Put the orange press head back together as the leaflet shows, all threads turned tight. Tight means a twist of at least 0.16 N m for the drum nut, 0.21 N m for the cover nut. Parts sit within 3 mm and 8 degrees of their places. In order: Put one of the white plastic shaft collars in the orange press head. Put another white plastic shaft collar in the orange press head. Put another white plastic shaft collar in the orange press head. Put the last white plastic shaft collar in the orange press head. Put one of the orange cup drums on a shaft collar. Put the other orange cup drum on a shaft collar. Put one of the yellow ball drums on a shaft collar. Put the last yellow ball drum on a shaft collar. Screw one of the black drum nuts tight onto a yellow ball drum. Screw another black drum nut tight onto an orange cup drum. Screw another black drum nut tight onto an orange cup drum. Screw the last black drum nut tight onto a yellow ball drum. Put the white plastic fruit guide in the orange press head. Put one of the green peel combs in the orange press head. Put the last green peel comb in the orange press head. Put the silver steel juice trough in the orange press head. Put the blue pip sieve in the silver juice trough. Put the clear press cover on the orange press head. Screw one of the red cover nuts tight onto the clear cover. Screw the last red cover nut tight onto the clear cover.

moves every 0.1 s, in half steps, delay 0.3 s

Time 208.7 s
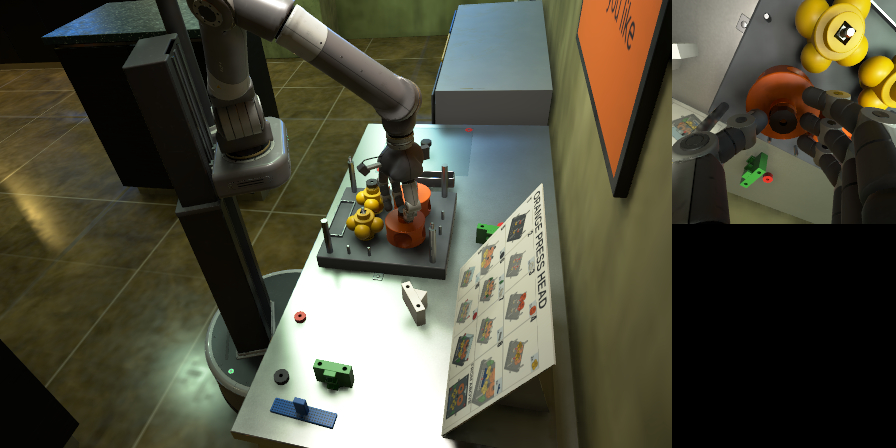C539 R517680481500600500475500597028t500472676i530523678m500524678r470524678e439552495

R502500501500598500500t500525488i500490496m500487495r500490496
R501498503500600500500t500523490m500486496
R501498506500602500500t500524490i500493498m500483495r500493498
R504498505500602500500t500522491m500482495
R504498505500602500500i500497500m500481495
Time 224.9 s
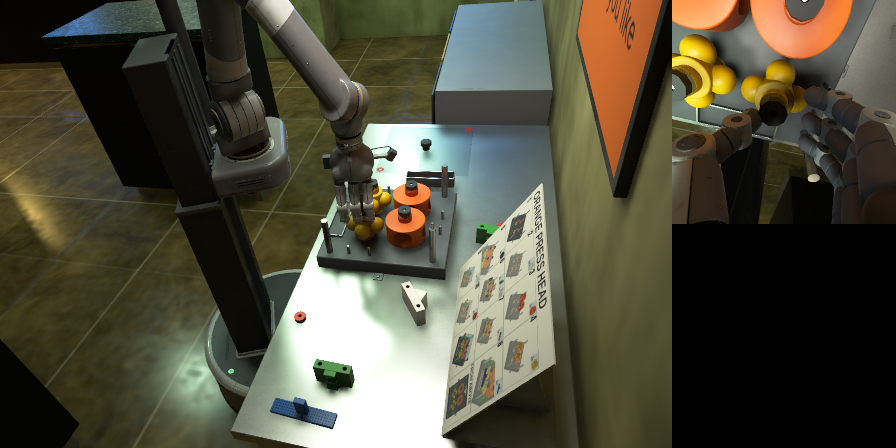C539 R492679485500600500495500400045t500462677i530530678m500530679r470529678e434541524

R507500459t500506499
R488500459t500507499
R471500470t500507499
R456500487t500507499
R452502505t500503499
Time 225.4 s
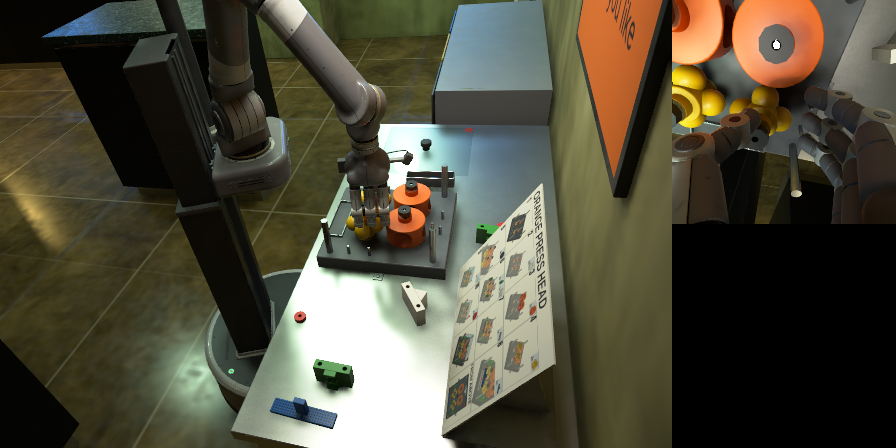C539 R498679477500600500494500400044t500462677i530530678m500530679r470529678e437543518

R458502518t500499500
R469502530
R480502539t500494501
R497502543t500492502
R516502543t500489503
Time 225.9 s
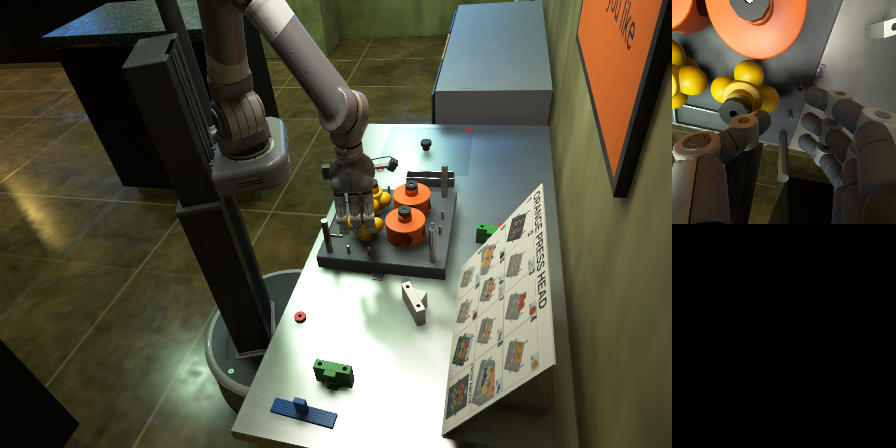C539 R488678475500600500494500400033t500474674i530530678m500530679r470529678e432541522

R532502532t500488503
R547500520t500487503
R548500502e515508476
R540500489t500498500
R529500476t500501500
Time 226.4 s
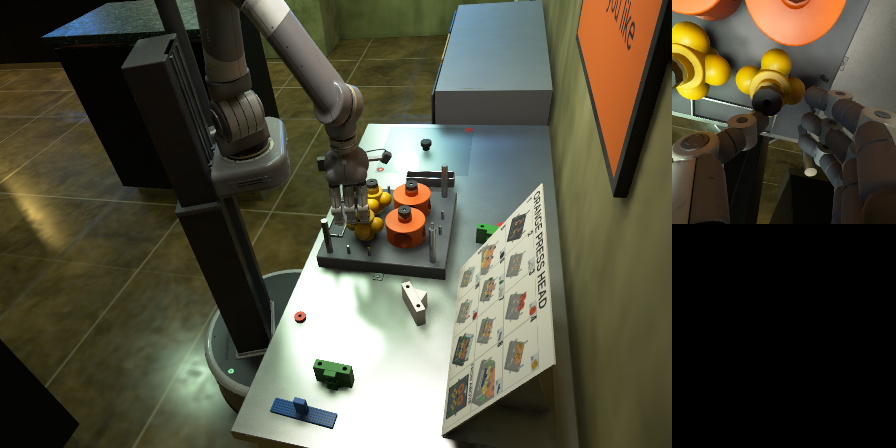C539 R489679485500600500495500400042t500465676i530530678m500530679r470529678e433541525

R522500469t500503499
R506500461t500504499
R488500459t500505499
R471500470t500506499
R456502487t500506499
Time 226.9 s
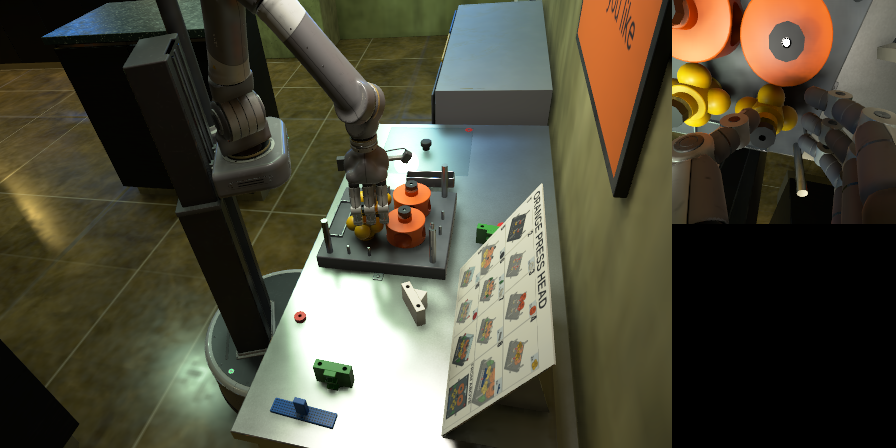C539 R498679479500600500494500400045t500462677i530530678m500530679r470529678e437543518

R452502505t500503500
R457502520t500499500
R468502532
R480502539t500494502
R497502543t500492502
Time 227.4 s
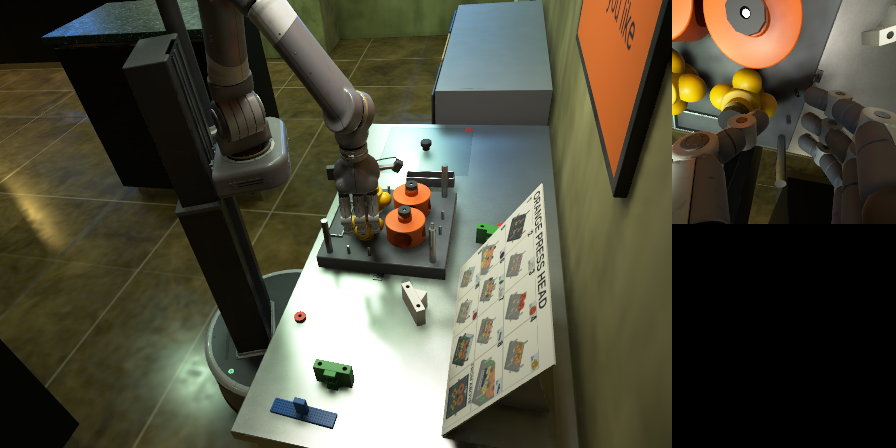C539 R490679474500600500494500400034t500473675i530530678m500530679r470529678e433542520

R513502543t500489503
R519502531t500487503
Rt500487503
Rt500492502
Rt500496501
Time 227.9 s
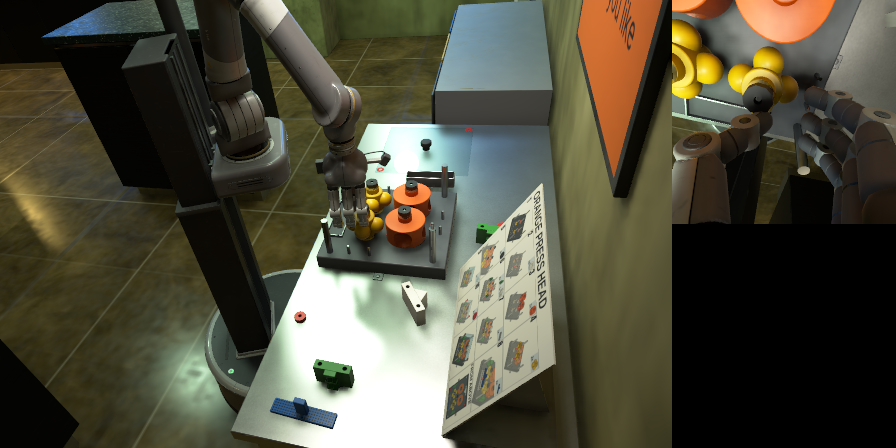C539 R486679483500600500495500400035t500471675i530530678m500530679r470529678e431540525

R502500501t500499500
R515500507t500501500
R530500509t500503499
R537500502t500504499
R537500490500498500500t500505499
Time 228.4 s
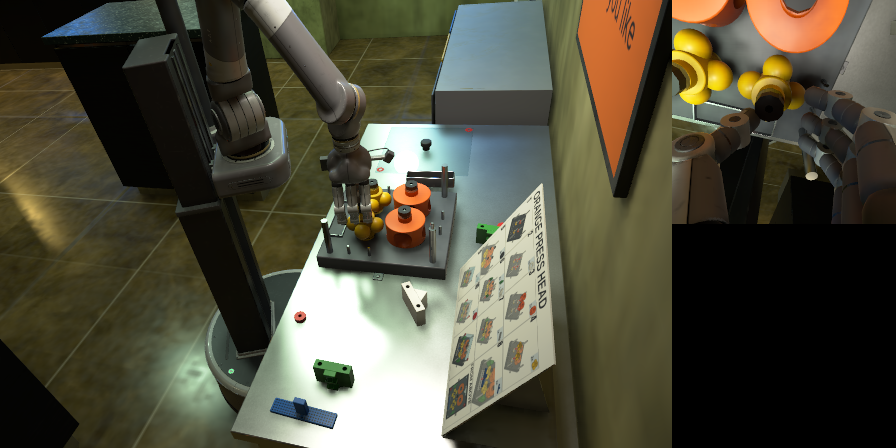C539 R489679484500600500495500400046t500461677i530530678m500530679r470529678e432541525

R529500476t500505499
R521500466500498500500t500506499
R507500459500496500500
R489500458t500506499
R471500470501496498500t500506499
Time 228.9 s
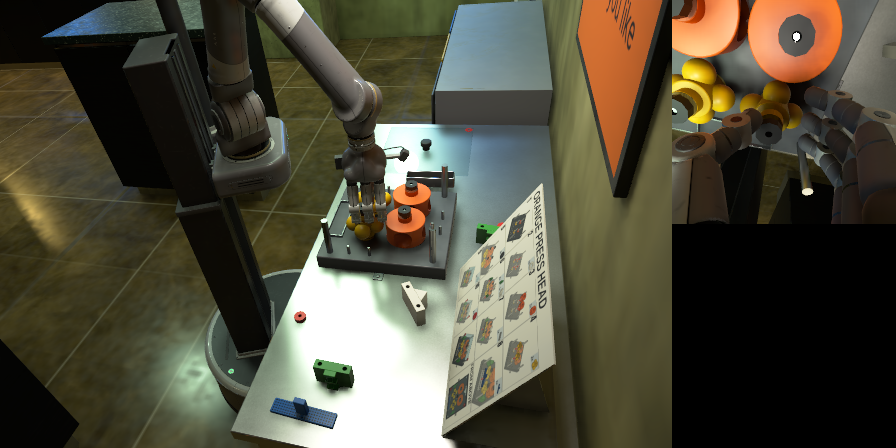C539 R498679482500600500495500400043t500464677i530530678m500530679r470529678e437543519

R460502485t500505499
R456502503500496500500
R457502516t500498500
R469500528499496502500t500496501
R478502536t500493502
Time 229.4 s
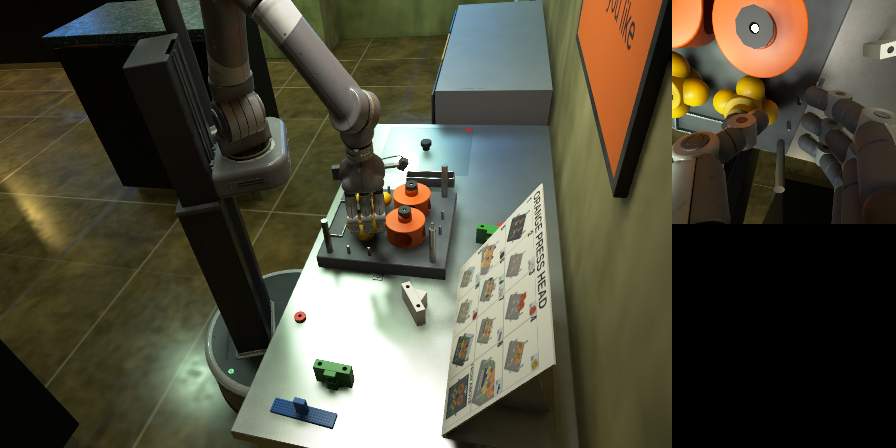C539 R493679474500600500498500400034t500472675i530530678m500530679r470529678e435542518

R495502542500496500500t500492502
R513502543t500489503
R530502535500498500500t500488503
R546500524500498500500t500487503
R549500505500498500500t500493501
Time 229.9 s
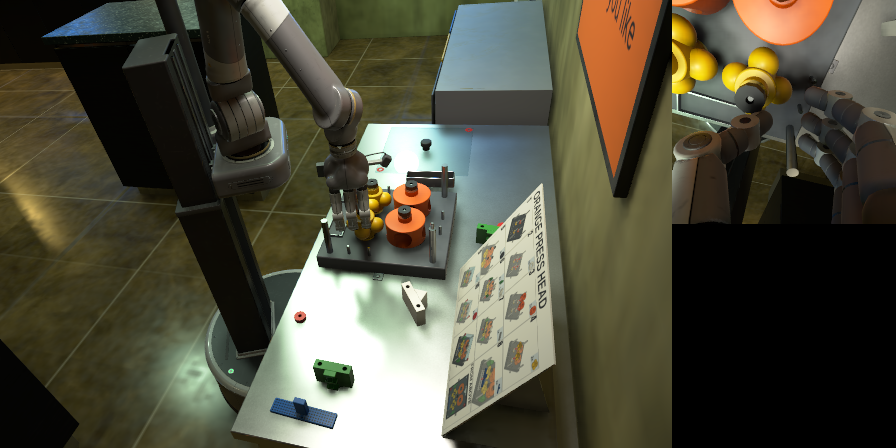C539 R486679481500600500502500400031t500475674i530530678m500530679r470529678e431541524

R540502492500498500500t500498500
R531500481t500501500e515510469
R525500471500498500500t500504499
R510500461t500506499
R497500460501496498500t500506499
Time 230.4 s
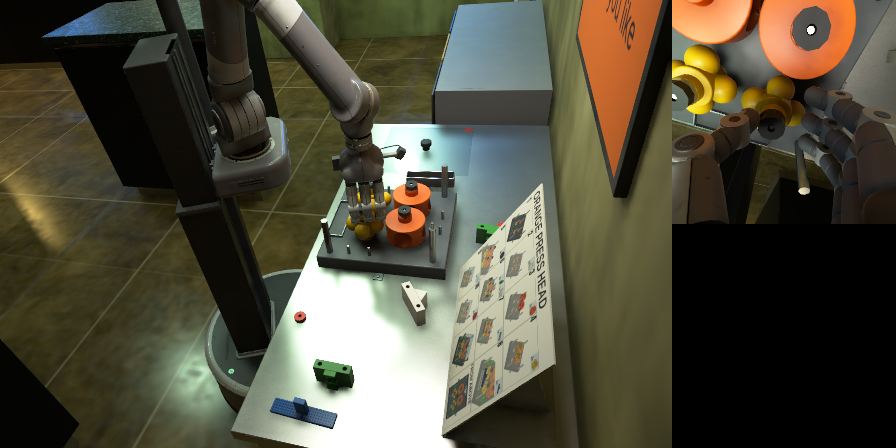C539 R497679484500600500504500400046t500461677i530530678m500530679r470529678e436542520

R503500476t500507499
R514500500t500507499
R511500535t500504499
R497500562t500501500
R468498555
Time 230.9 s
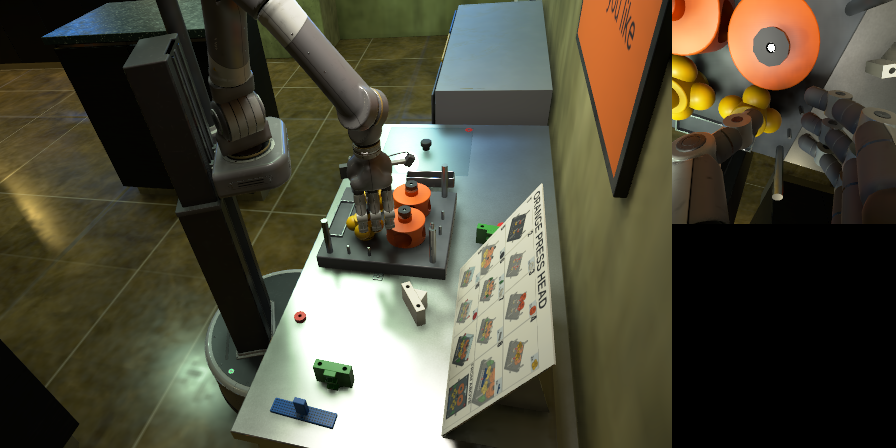C539 R500679476500600501506501400040t500467676i530530678m500530679r470529678e438544515

R444498533500496500500
R457500516500462500500
R485500505500424500500
R500500500500406500500
R501500498502402501500
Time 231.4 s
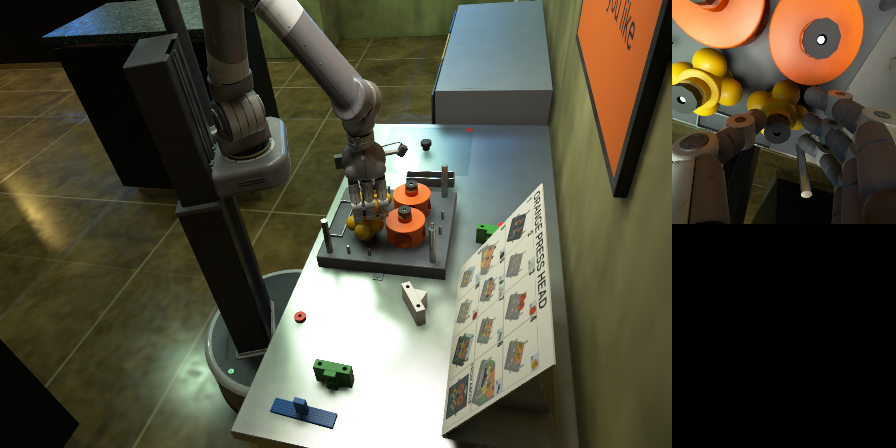C539 R493679487500600500512500401038t500468676i530530678m500530679r470529678e433541524

R500500500500402500500
R502500501500404500500
R501500503500402500500e495500490
R499500502500402500500
R498500499500402500500
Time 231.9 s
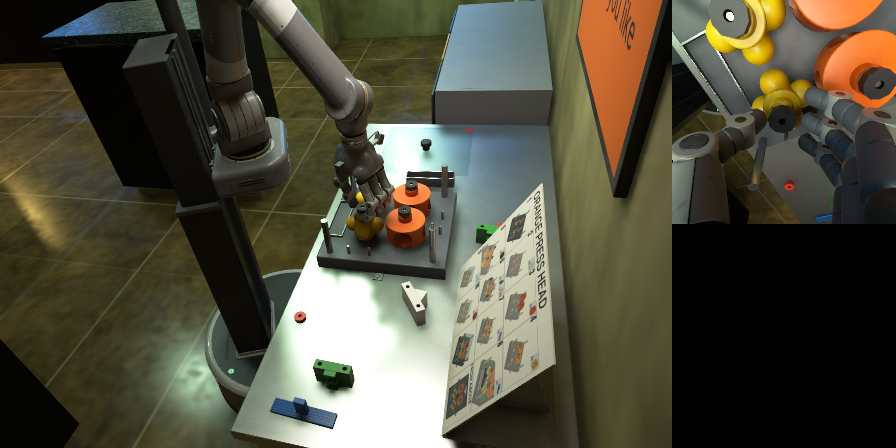C539 R493679487500600500585500448038t500468676i530530678m500530679r470529678e432541524

R502500501500402500500
R502500501500404500500
R499500502500404500500
R497500501500402500500
R498500499500402500500
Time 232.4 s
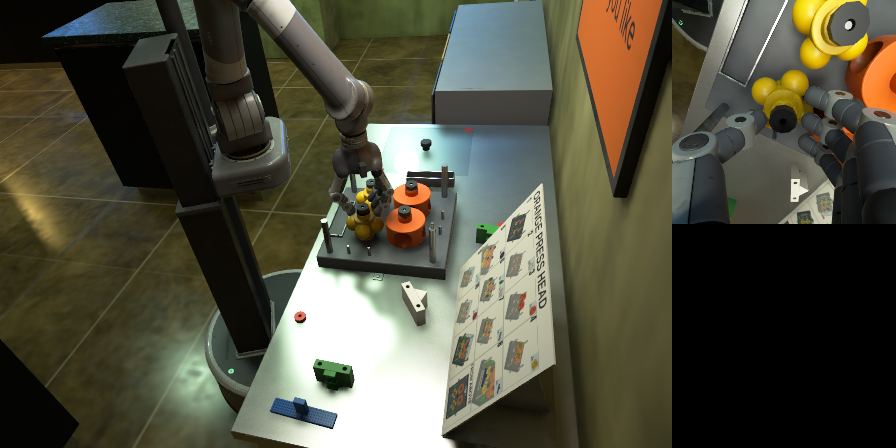C539 R493679488500600500592500539038t500468676i530530678m500530679r470529678e431541522

R500500500500402500500e490502489
R500500500500404500500
R498500499500414500500
R500498500500448500500
hold
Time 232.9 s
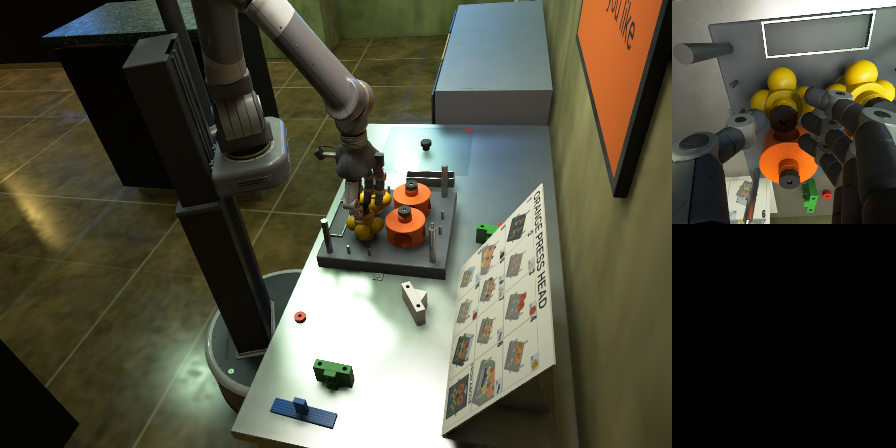C539 R493679488500600500522500598038t500468676i530530678m500530679r470529678e429541519

hold
Rt500501500i500499500m500498500r500498500
R499502502t500510500i500490500m500489500r500490500
R499504502t500512500i500487500m500487500r500487500
Rt500502499i500499499m500498499r500499499
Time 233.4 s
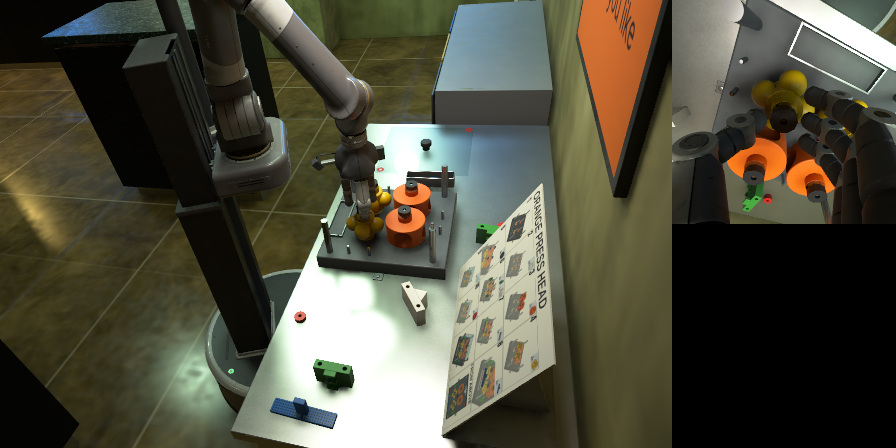C539 R492679488500600500490500599038t500469676i530530678m500530679r470529678e429541519

R499502502500508500500t500507497i500500498m500497497r500499498
R499504502500544500500t500516493i500497497m500491495r500496497
R499502502500582500500t500526489i500489496m500485495r500489496
R501500503500598500500
R502500504500598500500t500524490i500492498m500483495r500492498
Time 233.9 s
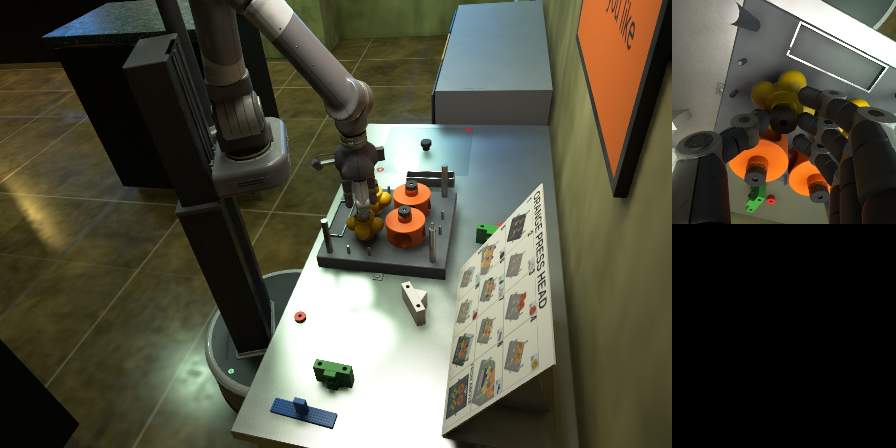C539 R492680488500600500505500600028t500474675i530522677m500525678r470521677e429541519

R501498506500598500500t500524490i500495499m500481494r500495499
R502498504500598500500
R504500505500598500500t500524490i500498500m500480494
R505498503500598500500r500499500e503500499
R506498501500598500500
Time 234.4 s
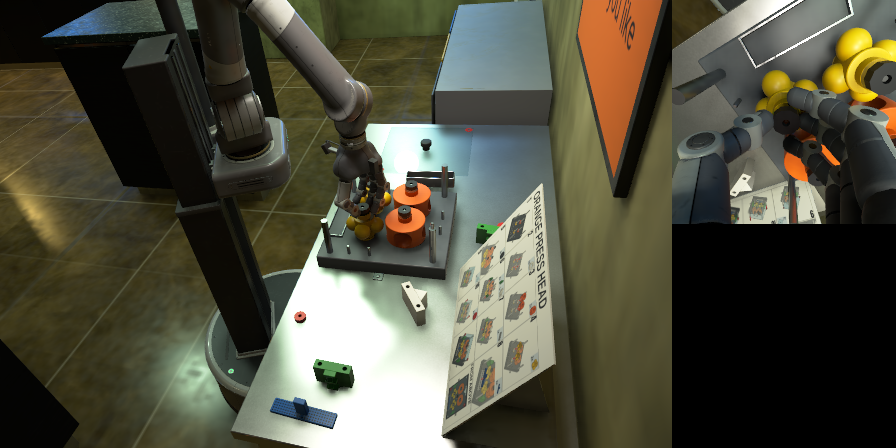C539 R492680487500600500583500556025t500477675i530510673m500526678r470509674e431541522

R506498501500598500500m500479494
R507498500499596502500t500523490
R507498500499596502500
R507498497500598500500
R507498497498598499500m500479493
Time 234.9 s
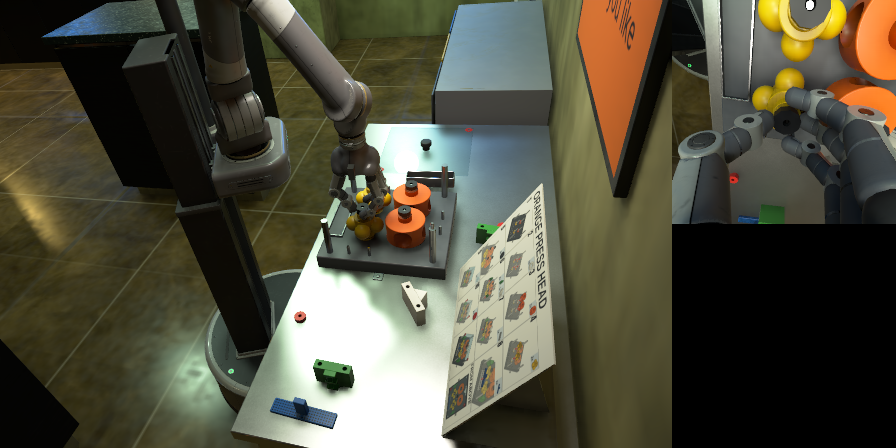C539 R492680488500600500594500466025t500478675i530510674m500526678r470509673e432541523

R505498496499598502500
R503498495500598500500
R504498493500598500500t500524490i500498500m500477493r500499500
R501498494500598500500
R501498494500598500500
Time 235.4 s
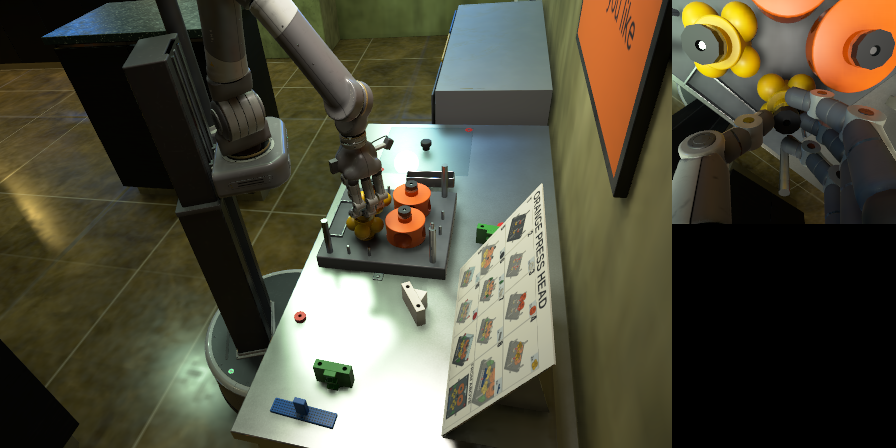C539 R492680488500600500529500404025t500478675i530510674m500526678r470508673e433541525

R500498493500598500500r500499500
R497498493500598500500e498500496
R497498493500598500500
R497498493500592500500t500523490i500501500m500478493
R496500495500556500500m500479493
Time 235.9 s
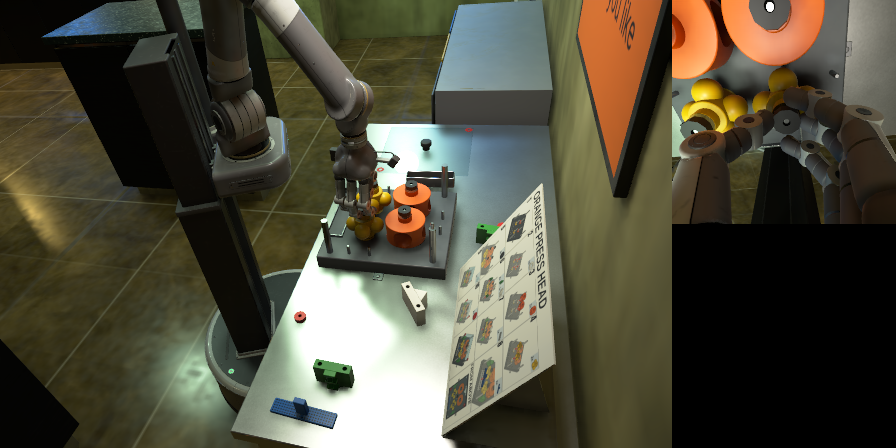C539 R493680489500600500440500420024t500478675i530508674m500526679r470507673e433541525

R494500494500520500500t500521491r500501500
Rm500479493
hold
R493498496500510500500
R493500496500544500500
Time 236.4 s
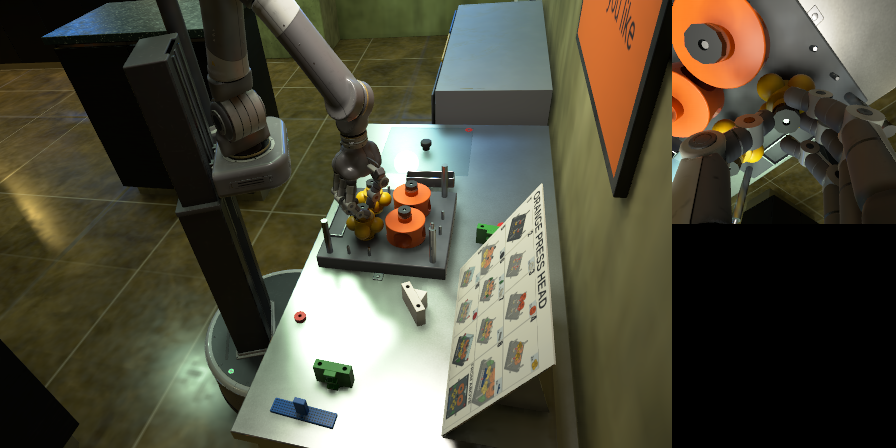C539 R493680488500600500412500452023t500478675i530509674m500525679r470508673e434540526

R493500496502580501500
R493498496502598501500
R493500496500602500500
R493500493498576499500t500523490m500482494
R490500489500534500500
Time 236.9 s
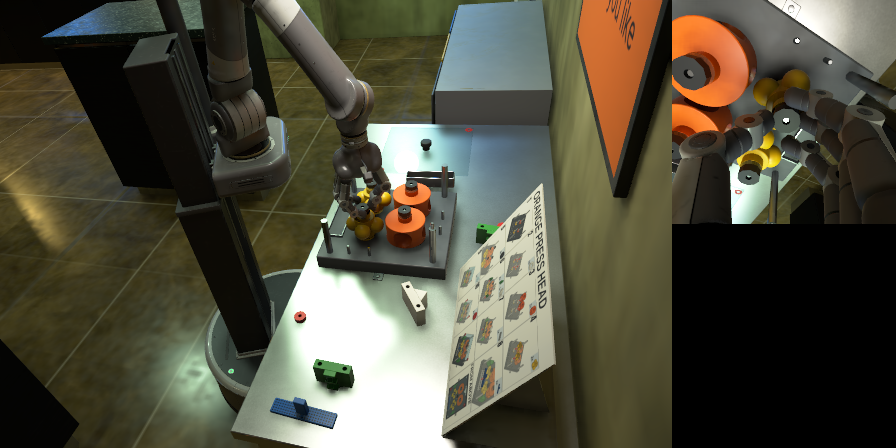C539 R493680489500600501400500500024t500478675i530509674m500525679r470508673e434540526

hold
R489500491
Rt500522491m500483495
Rt500511496m500492498
R489498491t500499500m500500501
Rt500498500i500502500m500501500r500502500
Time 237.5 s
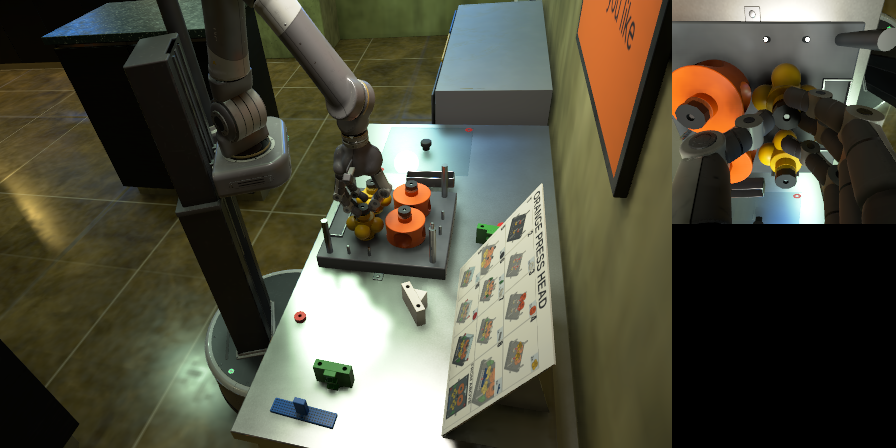C539 R494680489501600500405500532023t500478675i530508673m500525679r470508673e435540527

Rt500498499i500503500m500503499r500503500
Rt500498499i500505500m500504499r500505500
R497498501t500494499i500513502m500507499r500514502
R500486496500502500500t500493500i500515504m500503500r500515504
R505468489t500493501i500514504r500514504
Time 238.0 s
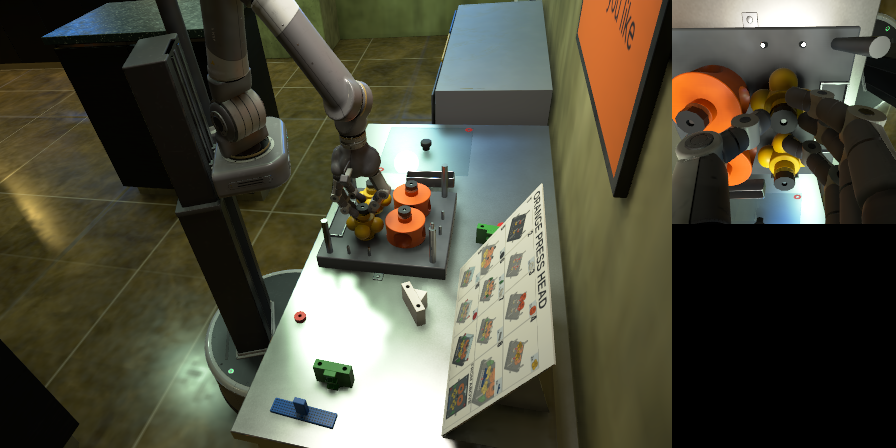C539 R492679488501600500406500533031t500473675i530511673m500527679r470511673e434540527

R515462469t500498501m500499500r500509503
R529466443i500505501r500505501
R536478428t500502500
R534488427r500502500
R528492437e524516458
